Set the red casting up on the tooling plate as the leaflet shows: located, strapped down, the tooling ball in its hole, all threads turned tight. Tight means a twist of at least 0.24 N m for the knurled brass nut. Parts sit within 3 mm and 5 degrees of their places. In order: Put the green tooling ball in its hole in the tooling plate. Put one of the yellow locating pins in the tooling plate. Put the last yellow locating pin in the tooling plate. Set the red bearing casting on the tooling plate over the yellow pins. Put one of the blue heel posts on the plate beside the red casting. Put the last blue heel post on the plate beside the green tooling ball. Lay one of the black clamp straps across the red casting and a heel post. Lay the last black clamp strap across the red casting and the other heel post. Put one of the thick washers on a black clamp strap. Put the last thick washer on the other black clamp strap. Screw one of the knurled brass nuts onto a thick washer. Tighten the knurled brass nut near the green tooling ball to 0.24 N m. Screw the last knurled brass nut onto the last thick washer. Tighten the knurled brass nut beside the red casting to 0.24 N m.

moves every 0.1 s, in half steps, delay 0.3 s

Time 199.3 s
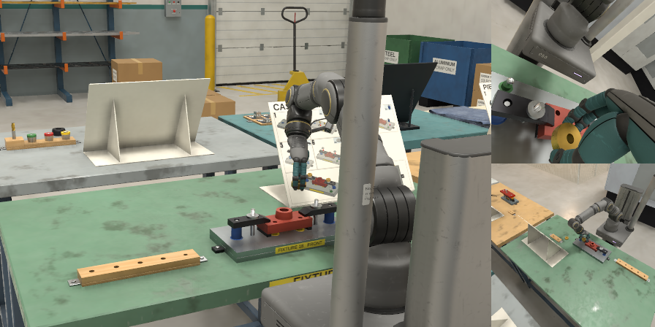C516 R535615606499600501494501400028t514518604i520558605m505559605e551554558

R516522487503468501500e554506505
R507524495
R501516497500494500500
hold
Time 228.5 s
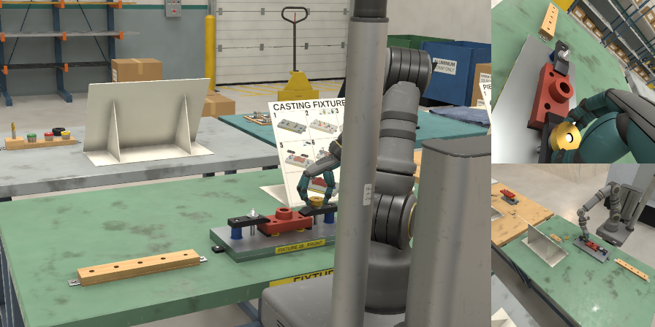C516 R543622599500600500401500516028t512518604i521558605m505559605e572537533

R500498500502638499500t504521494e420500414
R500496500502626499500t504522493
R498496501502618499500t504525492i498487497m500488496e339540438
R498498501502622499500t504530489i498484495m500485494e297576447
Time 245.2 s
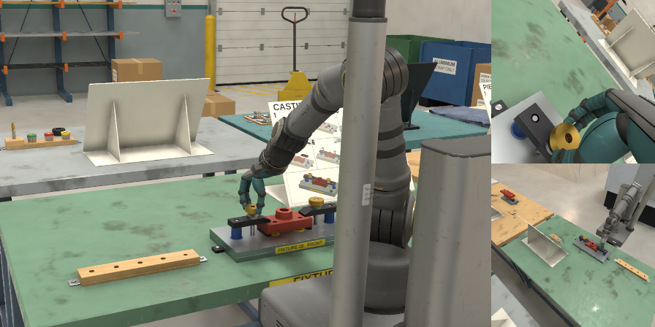C516 R505621580499600500450500587028t512519604i520559605m505560606e552534499

R501500502499658498500t504526492i497486496m500487495
R500502500499660498500t504525492m499488495e385628542
R500502500499660498500t504524493i497487497m499488496e414580584
R500500500499660498500e437538613
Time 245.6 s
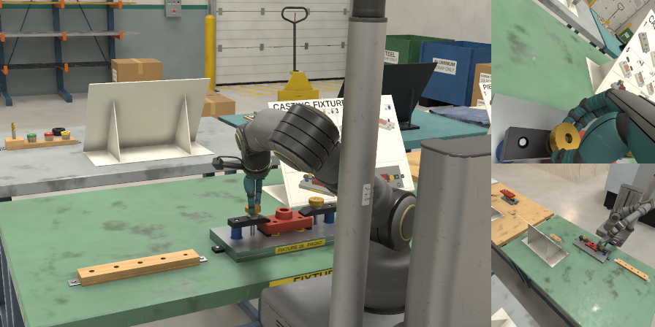C516 R505621580499600499527501596028t512519604i521559605m506559605e523556480

R500500500499660498500t505526492i499486496m500488496e457510633
R500500500499660498500e478486644
R500500500497658499500e497476647
R498498501498658501500t504527491e514468642
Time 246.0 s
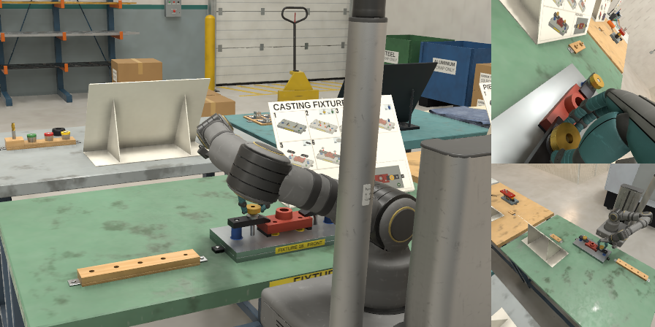C516 R506621580499600500592501538028t512518605i519559605m505559605e506573490

R498498501498658501500e523474625
R498498501498650501500e534466605
R498498501496608502500t505528491i497486496m500487496
R499496503496560502500t505528490
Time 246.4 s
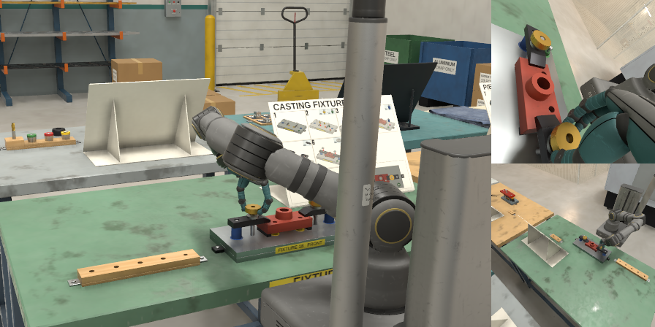C516 R506621580500600501587501452028t512518605i521558605m505559605e504570513

hold
hold
R500498500
hold
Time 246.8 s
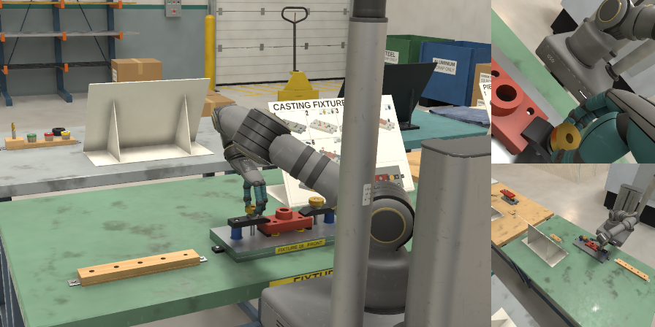C516 R506621580501600500546500411028t512519604i520558605m505559605e508567526

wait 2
R498498501501496502500t503514497i499492498m500493498
R498498501501492502500t500501500i500499500m500499500
R498498501501486502500t500499500i500501500m500501500
R499498503501474502500t500499500i500502500m500502500
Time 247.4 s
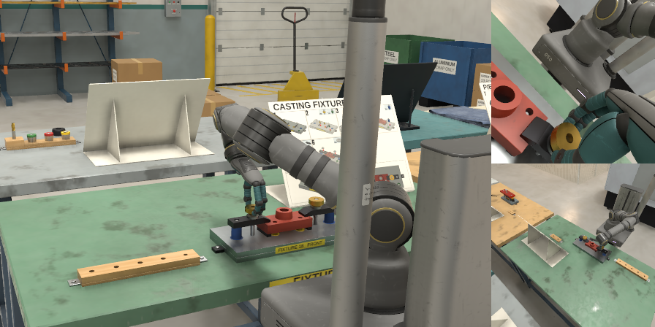C516 R506621580501600500545499411028t512518604i520559605m505559605e508566527

R499498503501436502500t500499500i500502500m500502500e498488470
R500496500501394502500t500498500i500502500m500502500
R500496500500362500500t500496500i500504500m500504500
R500496500500348500500t500498500i500503500m500503500e516458400
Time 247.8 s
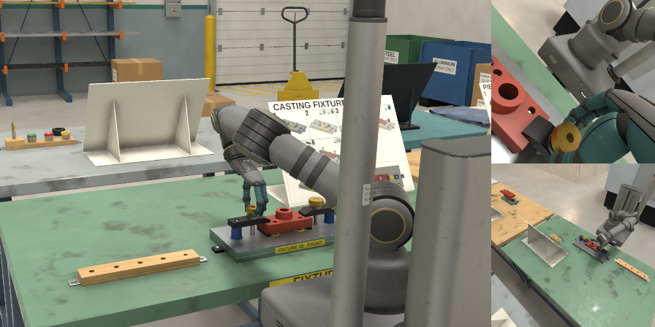C516 R506622580500600500553500415033t512516605i520561606m505562606e508566526

R500494500499342498500t501499500i500501500m500501500
R500494500499340498500
R500494500501340497500t501501500e577424400
R500496500502340499500
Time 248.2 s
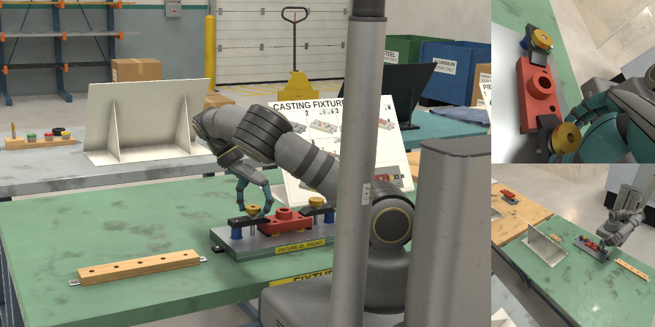C516 R506622580499600500596501472039t512514605i520565606m505565606e508563515

R500498500500342500500
R500498500500342500500
R497500499500342500500
R499502498500344500500
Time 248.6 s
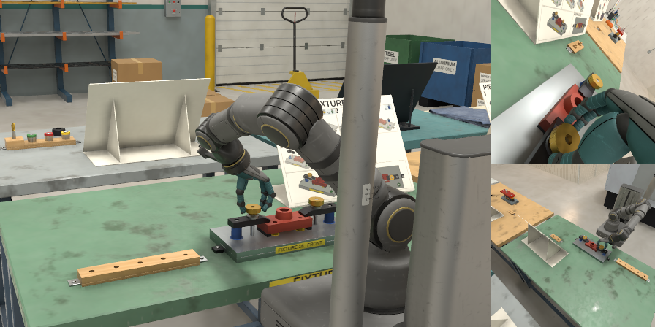C516 R506621581500600500582500557038t513514605i520564606m505565606e519551499

R498508496499362498500e626450536
R501510497499384498500e597468539
R502506499500402500500e576480542
R501502502501410502500
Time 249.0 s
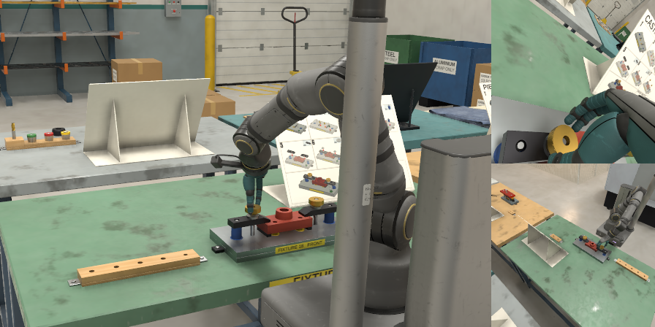C516 R505620580500600500508500600038t513514605i520564606m505565606e541538496

R503502503500416500500
R504504505502418499500
R504504505502418499500
R502502504500408500500
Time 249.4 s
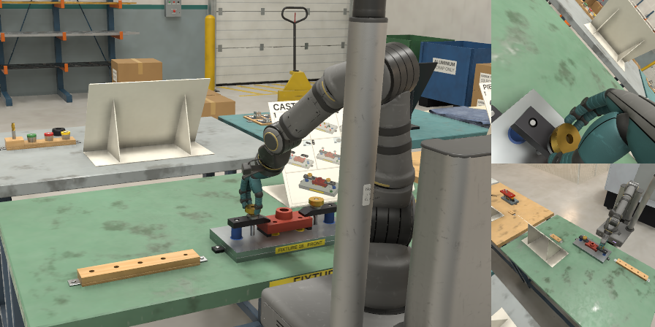C516 R505621580500600499452500588038t513514605i520564606m505565606e557533502

R500498504501390502500
R498496505501372502500
R498496505502358504500
R499498503502350504500
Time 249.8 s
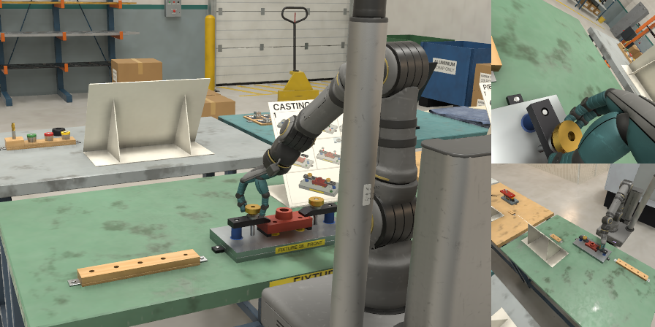C516 R506622580501600499417502556038t513514605i520564606m505565606e563532511

R501498502499344503500e454534611
R503500503498342501500
R503500503498342501500
R503500503498344501500
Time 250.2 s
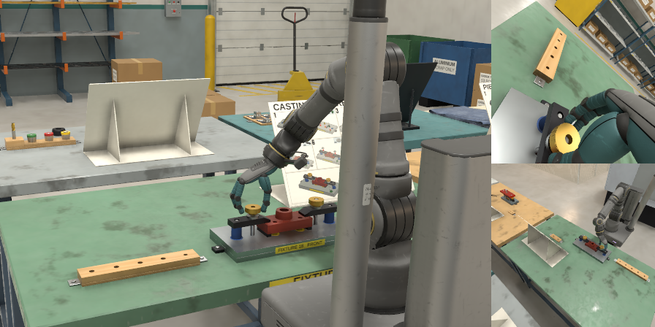C516 R505621580501600501402501481038t513514605i520564606m505565606e557534524

R503500501499344498500
R503500501499344498500
R503500501499344498500
R501498502499352498500
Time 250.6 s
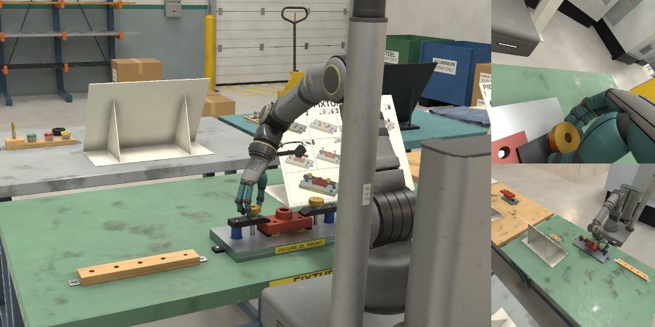C516 R505621580499600500453500412038t513514605i520564606m505565606e549541540

R501498502499372498500
R501500502501392497500e501512517
R503500501502406499500e537518541
R502498504503430501500e549520549
